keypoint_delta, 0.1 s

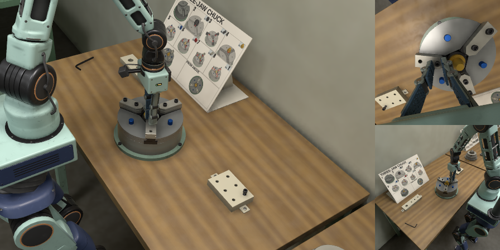R -37 919 1075, 0 100 0, -41 0 91, 20. Base. Camera 1049, 5 66 75, 100 -8 0

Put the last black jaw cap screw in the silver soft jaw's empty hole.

R505490496505501495495501503 B500500500
